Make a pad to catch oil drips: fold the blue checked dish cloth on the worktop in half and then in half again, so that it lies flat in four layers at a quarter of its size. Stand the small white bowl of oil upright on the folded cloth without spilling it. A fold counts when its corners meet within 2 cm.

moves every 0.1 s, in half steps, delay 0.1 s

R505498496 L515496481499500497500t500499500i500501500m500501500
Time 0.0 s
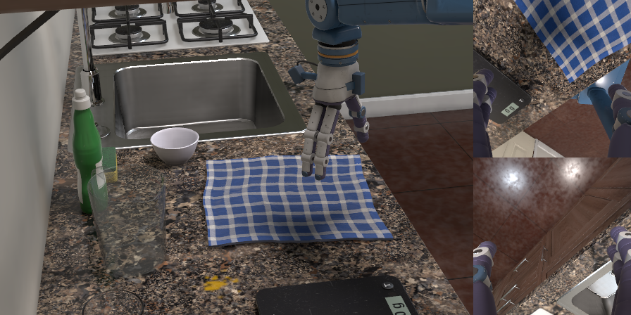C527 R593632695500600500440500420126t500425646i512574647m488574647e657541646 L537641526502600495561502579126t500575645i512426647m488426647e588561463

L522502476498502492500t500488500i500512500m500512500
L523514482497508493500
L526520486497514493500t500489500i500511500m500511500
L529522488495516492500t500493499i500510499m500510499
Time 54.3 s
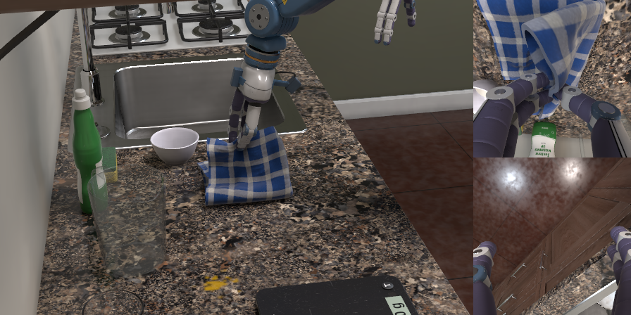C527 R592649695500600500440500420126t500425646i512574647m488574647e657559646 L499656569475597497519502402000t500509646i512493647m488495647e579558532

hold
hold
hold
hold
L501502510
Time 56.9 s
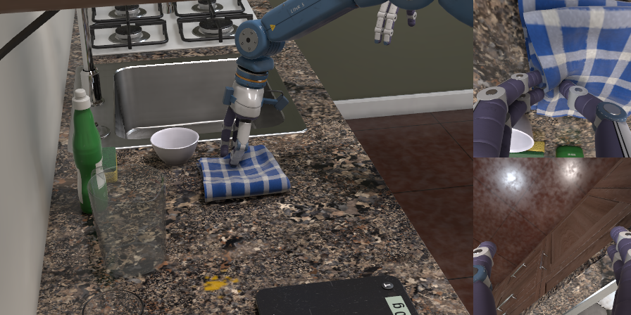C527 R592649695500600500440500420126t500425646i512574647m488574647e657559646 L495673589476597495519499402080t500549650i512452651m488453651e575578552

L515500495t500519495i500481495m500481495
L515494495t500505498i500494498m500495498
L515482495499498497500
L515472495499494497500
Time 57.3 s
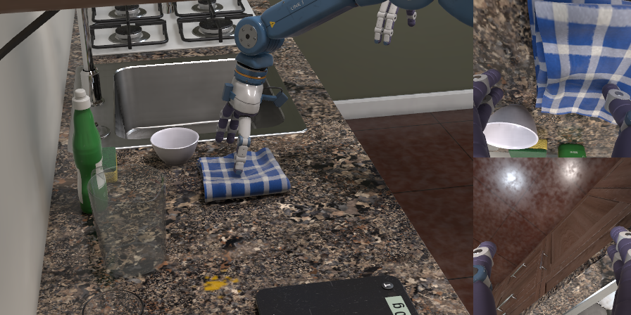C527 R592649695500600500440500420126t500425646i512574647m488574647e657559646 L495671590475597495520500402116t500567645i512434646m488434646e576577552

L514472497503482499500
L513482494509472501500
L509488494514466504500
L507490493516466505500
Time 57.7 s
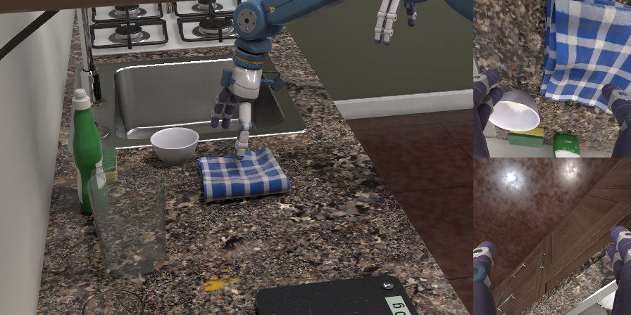C527 R592649695500600500440500420126t500425646i512574647m488574647e657559646 L494664592474597497533506406117t500568645i512433646m488434646e577573551

L504490493517466504500
L502488494517466504500
L500492496517466504500
L499492497515466502500
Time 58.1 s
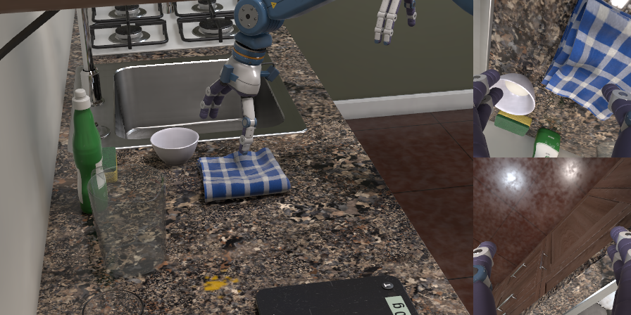C527 R592649695500600500440500420126t500425646i512574647m488574647e657559646 L492661593470595503557521421117t500568645i512433646m488434646e577571550

L497492498517466504500
L496494495517468504500
L496496495518468502500
L494496494518466502500
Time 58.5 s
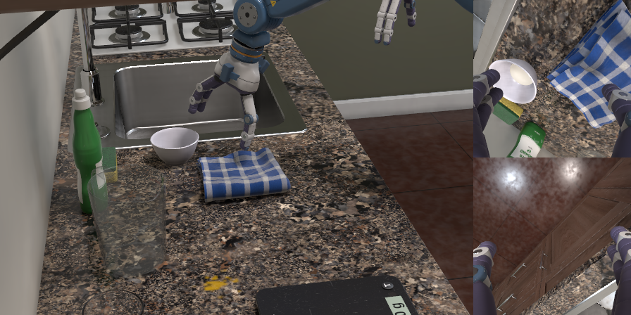C527 R592649695500600500440500420126t500425646i512574647m488574647e657559646 L489659594467594507572530437117t500568645i512433646m488434646e577570548

L494498494518466502500
L494498494519466500500
L495498497519468500500
L495500497519468500500
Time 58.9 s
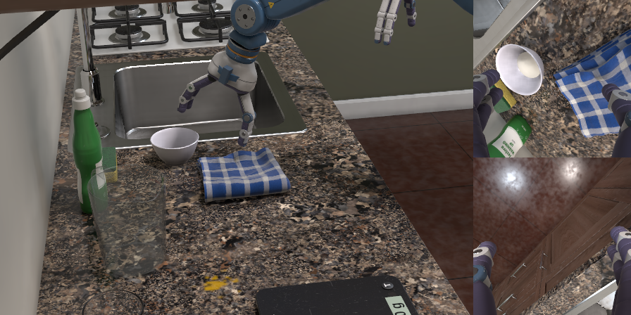C527 R592649695500600500440500420126t500425646i512574647m488574647e657559646 L486658594464592512584538462117t500568645i512433646m488434646e576571547

L496500495519468500500
L496500495520468498500
L496502495518468497500
L496504495518466497500
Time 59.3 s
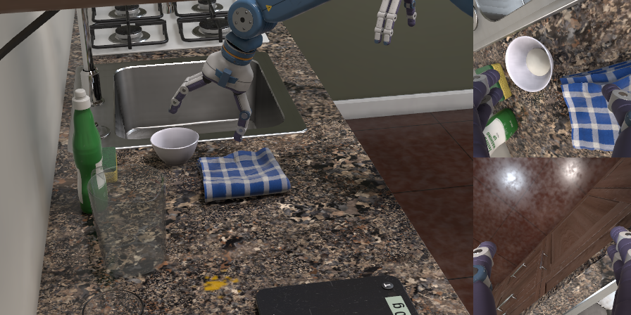C527 R592649695500600500440500420126t500425646i512574647m488574647e657559646 L483658595461590516590542488117t500568645i512433646m488434646e575572546

L496504495520466498500
L496506495521468497500
L497508493521470497500
L499508494521468497500
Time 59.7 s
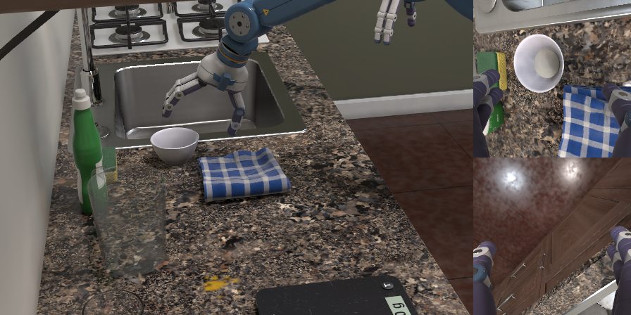C527 R592649695500600500440500420126t500425646i512574647m488574647e657559646 L479658596457588521590540516117t500568645i512433646m488434646e574573546

L498508496519470496500
L498510496520470494500
L500512496520470494500
L502516494523468493500
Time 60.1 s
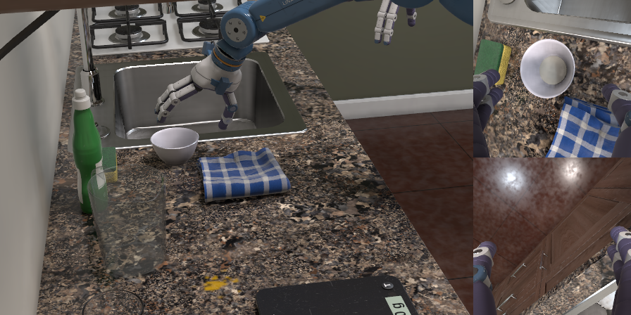C527 R592649695500600500440500420126t500425646i512574647m488574647e657559646 L476658597454586525585533541117t500568645i512433646m488434646e573575545

L502516494523470493500
L502516494521470492500
L502518497521472492500
L503522495521472492500
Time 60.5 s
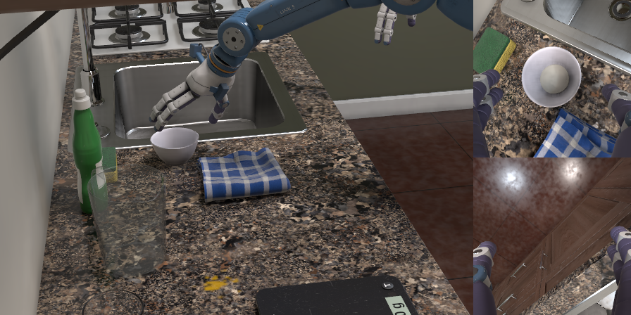C527 R592649695500600500440500420126t500425646i512574647m488574647e657559646 L472659599451582530572519566117t500568645i512433646m488434646e572578545

L503524495523472491500
L506526494523472491500
L509528494520478491500
L512530493514484492500
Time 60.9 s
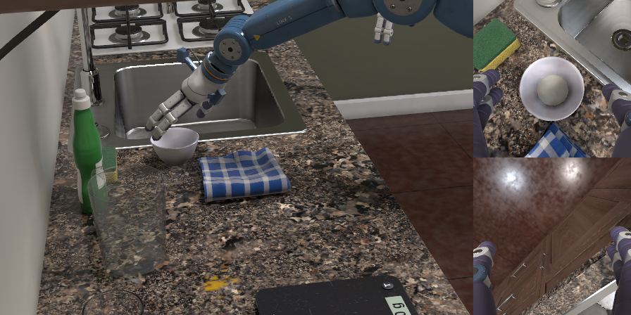C527 R592649695500600500440500420126t500425646i512574647m488574647e657559646 L469661600448578534560506580117t500568645i512433646m488434646e570582545

L515528491507492493500
hold
hold
hold
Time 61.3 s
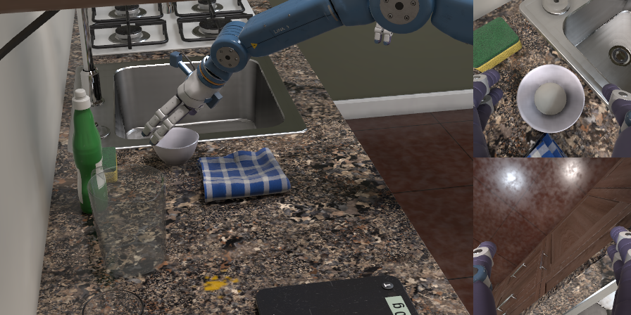C527 R592649695500600500440500420126t500425646i512574647m488574647e657559646 L466661601447577536556500583117t500568645i512433646m488434646e570584545

hold
hold
L531540484
L532556483
L532566483
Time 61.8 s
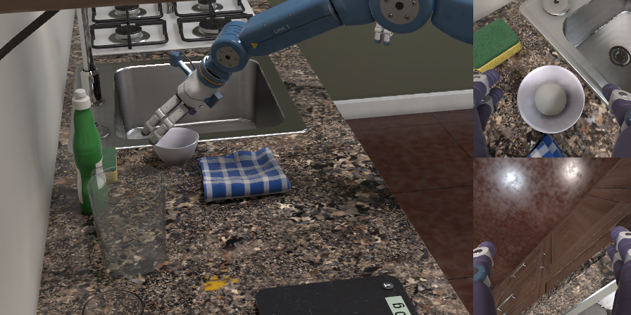C527 R592649695500600500440500420126t500425646i512574647m488574647e657559646 L467663601447577536556500583117t500568645i512433646m488434646e569586545

L531566484
L530564486
L530556486
L531542484
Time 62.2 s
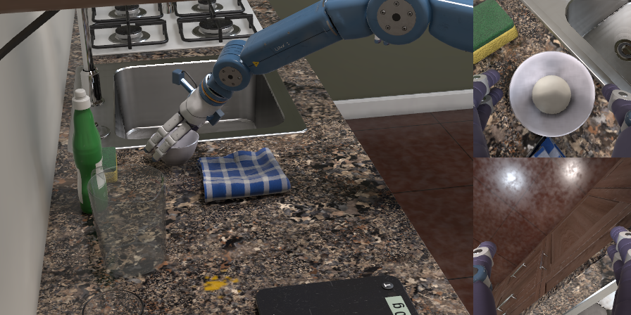C527 R592649695500600500440500420126t500425646i512574647m488574647e657559646 L467672600447577536556500583117t500568645i512433646m488434646e569591546

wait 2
L533526485
hold
Lt500493500i500506500m500506500
hold
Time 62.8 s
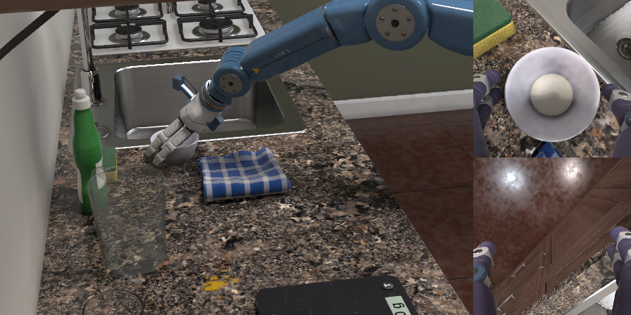C527 R592649695500600500440500420126t500425646i512574647m488574647e657559646 L467673600447577536556500583117t500567645i512434646m488434646e569592546

hold
Li500505500m500506500
Li500506500m500506500
Lt500499500m500506500
Lt500497500i500506500m500506500
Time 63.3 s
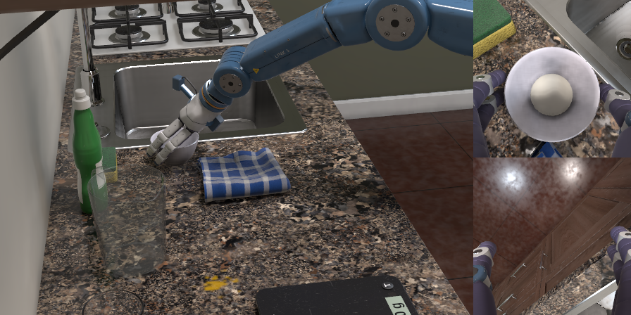C527 R592649695500600500440500420126t500425646i512574647m488574647e657559646 L467673600446577536556500583100t500561645i512443646m488444646e569592546

Lt500496500i500506500m500506500
Lt500496500i500506500m500506500
Lt500496500i500506500m500506500
Lt500496500i500506500m500506500
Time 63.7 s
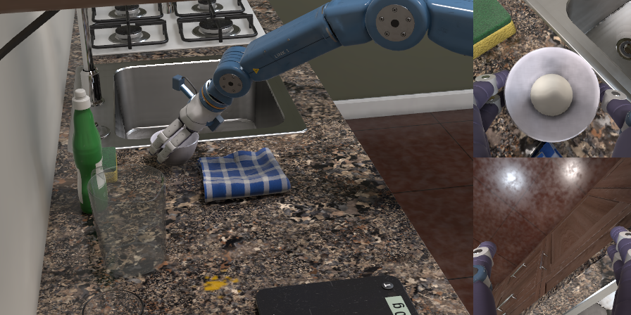C527 R592649695500600500440500420126t500425646i512574647m488574647e657559646 L467673601447577536556500583090t500557645i512449646m488450646e569592546

Lt500496500i500506500m500506500
Lt500501500i500501500m500506500
Lt500501500m500505500
Lt500497500i500502500m500501500
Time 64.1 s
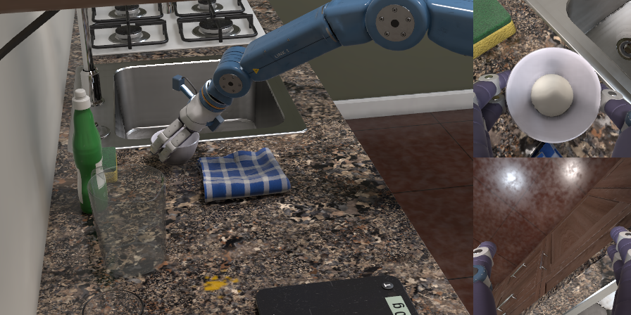C527 R592649695500600500440500420126t500425646i512574647m488574647e657559646 L467673600447577536556500583086t500556645i512451646m488456646e569592546

Lt500491500i500505500m500502500
Lt500487500i500507500m500505500
Li500509500m500507500
Lt500490501i500511500m500509500
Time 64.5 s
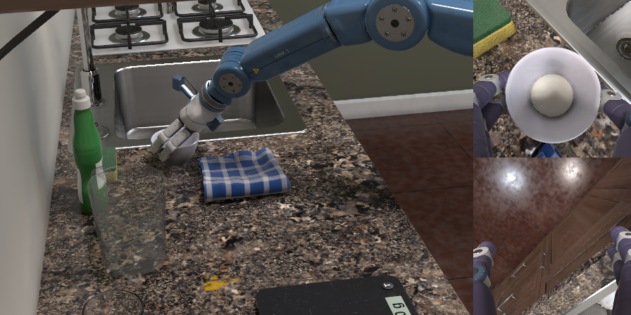C527 R592649695500600500440500420126t500425646i512574647m488574647e657559646 L467673600447577536556500583081t500552645i512451646m488455646e569592546

Lm500510500
Li500511500
hold
hold
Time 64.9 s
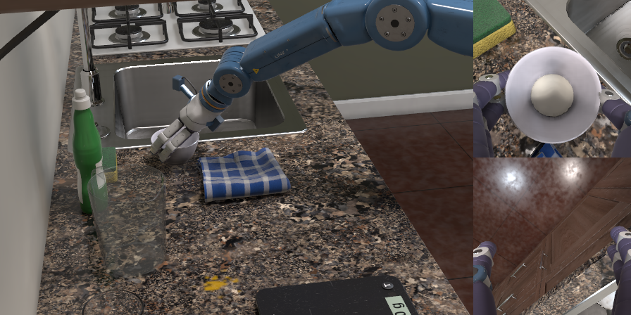C527 R592649695500600500440500420126t500425646i512574647m488574647e657559646 L467673600447577536556500583080t500551645i512452646m488456647e569592546

hold
hold
L533522485
hold
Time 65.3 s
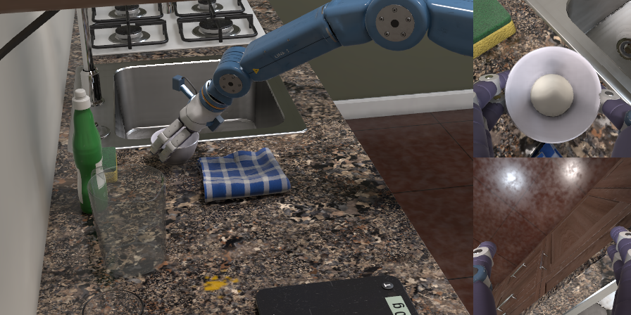C527 R592649695500600500440500420126t500425646i512574647m488574647e657559646 L467673600447577536556500583080t500551645i512452646m488456647e569592546

hold
hold
L531512484
L531498484
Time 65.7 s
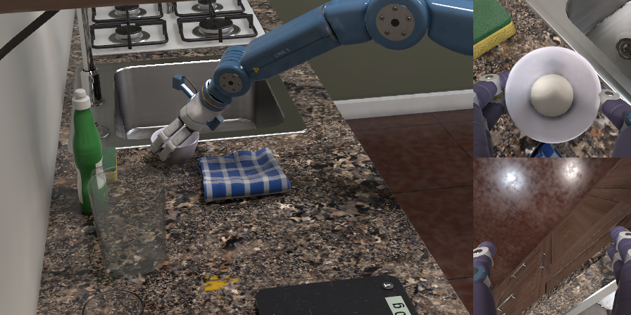C527 R592649695500600500440500420126t500425646i512574647m488574647e657559646 L467673601447577536556500583080t500551645i512452646m488456647e569591546

L531478484
L532464483499504494500
L538448477498512496500
L548444466498520499500
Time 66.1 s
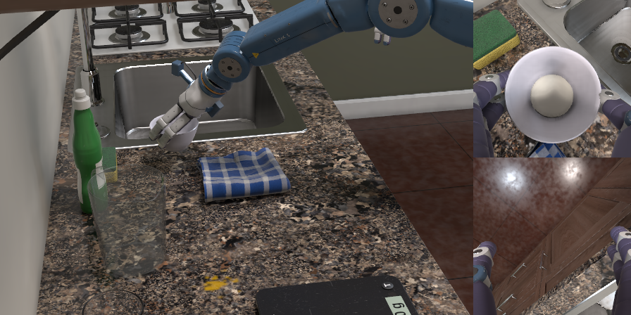C527 R592649695500600500440500420126t500425646i512574647m488574647e657559646 L468660600447576538559501581080t500551645i512452646m488456647e570581543

L562458454498526499500
L579484446499530497500
L581498443499534497500
L576498444501534498500
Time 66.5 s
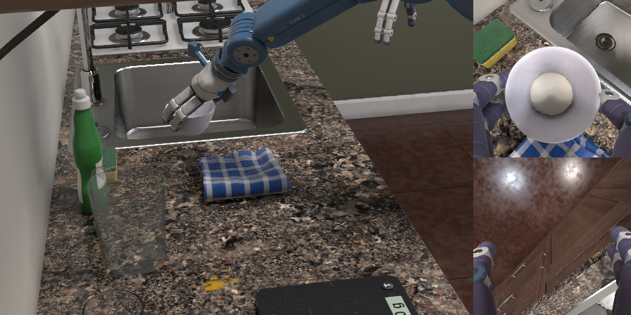C527 R592649695500600500440500420126t500425646i512574647m488574647e657559646 L480655592455576546572501569080t500551645i512452646m488456647e573565529

L572506446500530500500
L569514447500524500500
L557528456498516499500
L542542467498510499500
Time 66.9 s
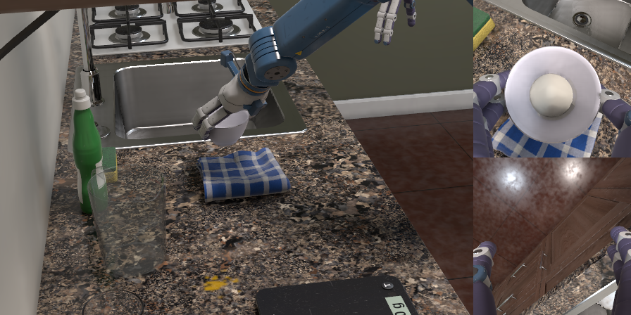C527 R592649695500600500440500420126t500425646i512574647m488574647e657559646 L496658582466576555585501552080t500551645i512452646m488456647e574561514

L522542481
L510536488
L503518492
hold
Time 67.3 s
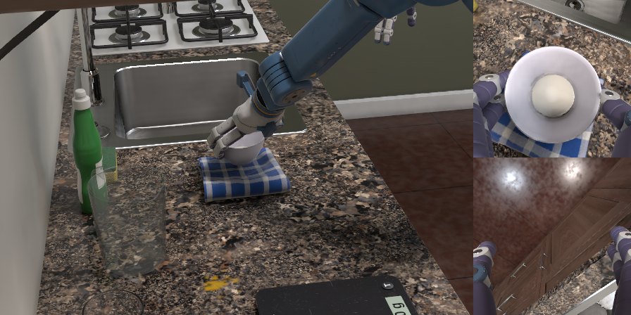C527 R592649695500600500440500420126t500425646i512574647m488574647e657559646 L499665580467576555586501551080t500551645i512452646m488456647e572564513

L504496493
hold
hold
L502502494
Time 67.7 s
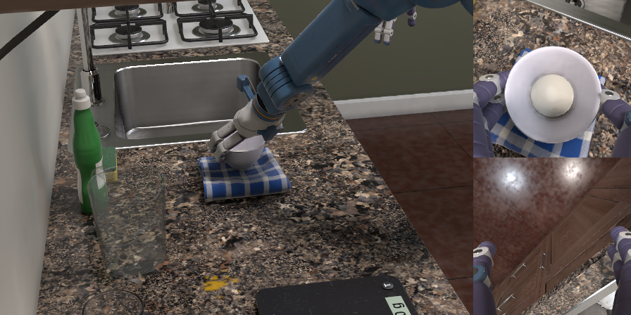C527 R592649695500600500440500420126t500425646i512574647m488574647e657559646 L499665580467576555586501551080t500551645i512452646m488456647e572564513

L503506492
L504506490
L504506490
L505506492
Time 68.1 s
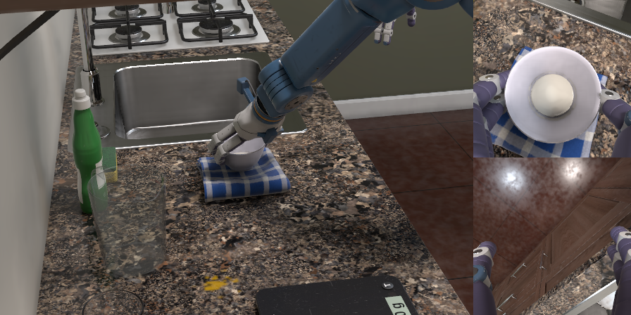C527 R592649695500600500440500420126t500425646i512574647m488574647e657559646 L499667580467576555586501551080t500551645i512452646m488456647e572565513

L504508493
L503508495
L502508494
L502508494
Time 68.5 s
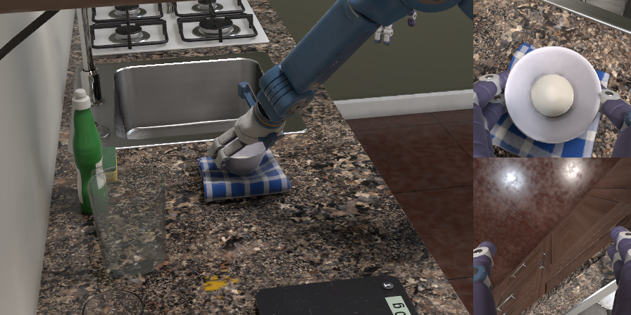C527 R592649695500600500440500420126t500425646i512574647m488574647e657559646 L499669580467577555586501551080t500551645i512452646m488456647e571566514

L503508492
L504506493
L505496496
hold
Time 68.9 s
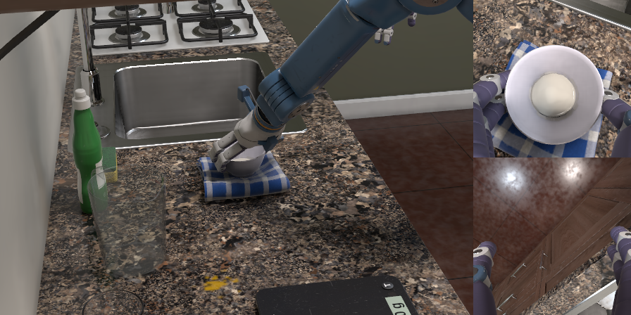C527 R592649695500600500440500420126t500425646i512574647m488574647e657559646 L499670580467576555586501551078t500550645i512453647m488458647e571567514

hold
hold
hold
hold
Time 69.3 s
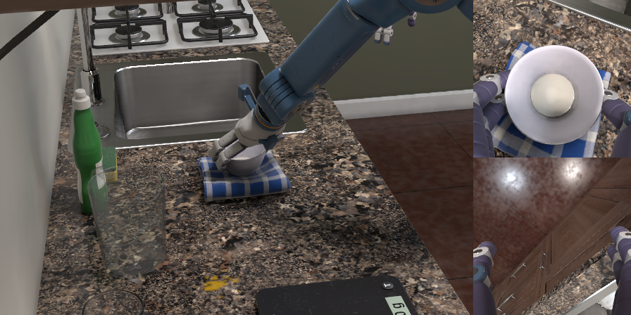C527 R592649695500600500440500420126t500425646i512574647m488574647e657559646 L499670580467577555586501551078t500550645i512453647m488458647e571566514

L502498494t500495500i500507500m500505499
Lt500499500i500502500m500501500
Lt500502500i500498500m500498500
Lt500503500i500496500m500496500
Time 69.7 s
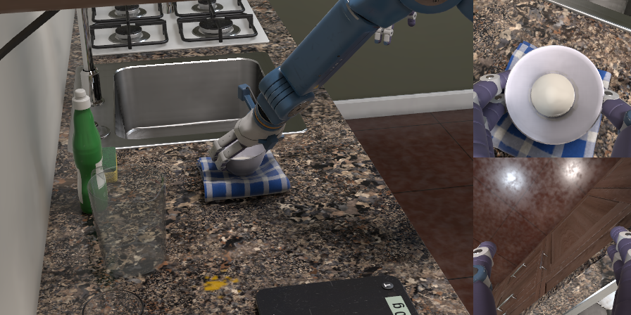C527 R592649695500600500440500420126t500425646i512574647m488574647e657559646 L499670580467577555586501551080t500551645i512452647m488457647e571566514

Lt500506500i500494500m500491500
Lt500518500i500482500m500477500
Lt500516501i500482500m500477500
Lt500512500
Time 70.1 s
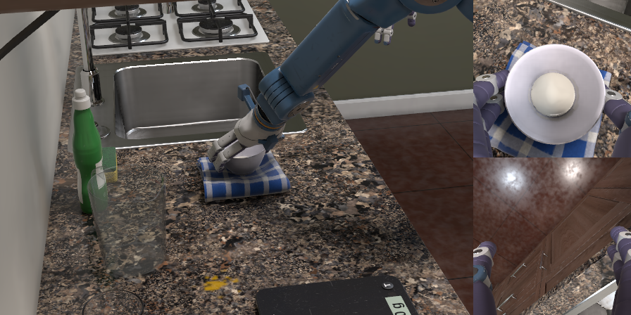C527 R592649695500600500440500420126t500425646i512574647m488574647e657559646 L499670580467577555586501551112t500566646i512437647m488438647e571566514

hold
hold
hold
hold
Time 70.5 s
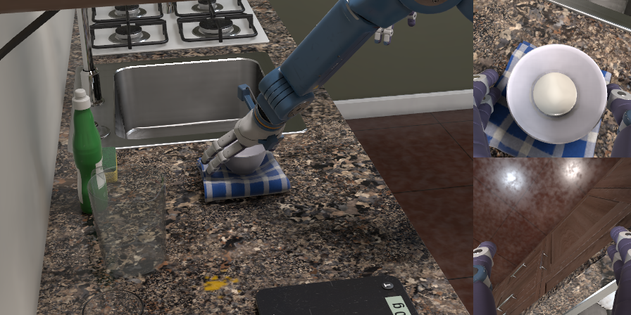C527 R592649695500600500440500420126t500425646i512574647m488574647e657559646 L499670580467577555586501551122t500570646i512431647m488431647e571566514

hold
hold
hold
hold
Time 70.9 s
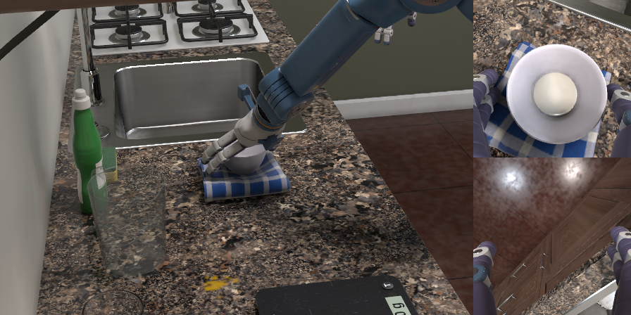C527 R592649695500600500440500420126t500425646i512574647m488574647e657559646 L499670580467577555586501551122t500570645i512431647m488431647e571566514

L502496494
hold
hold
hold
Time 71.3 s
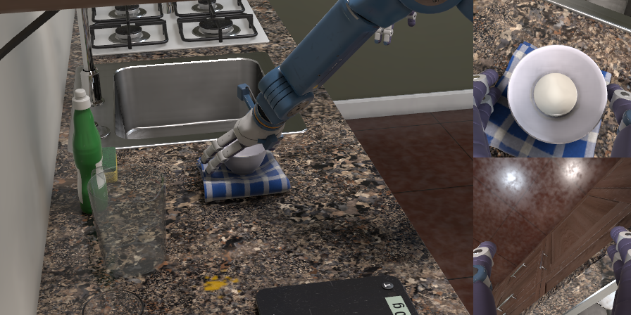C527 R592649695500600500440500420126t500425646i512574647m488574647e657559646 L499669580467577555586501551122t500570645i512431647m488431647e571566514

L504494493
L503484495
L503468495
L505444492
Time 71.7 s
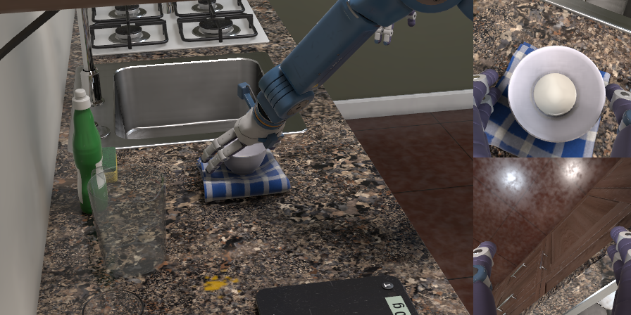C527 R592649695500600500440500420126t500425646i512574647m488574647e657559646 L499666580467576555586501551122t500570645i512431647m488431647e572565513

L508424484
L514414471
L520416461
L522428457499500497500
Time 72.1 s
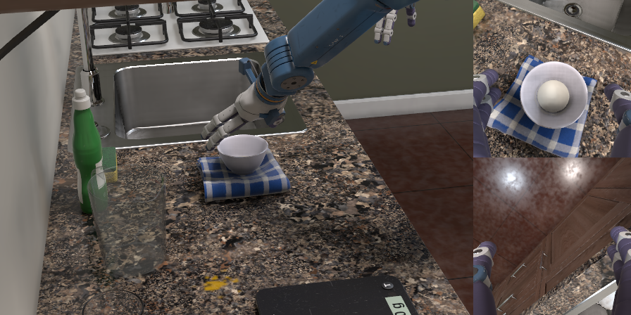C527 R592649695500600500440500420126t500425646i512574647m488574647e657559646 L501652578466576556586501551122t500570645i512431647m488431647e578558502

L522446462
L514470474
L511488483
hold
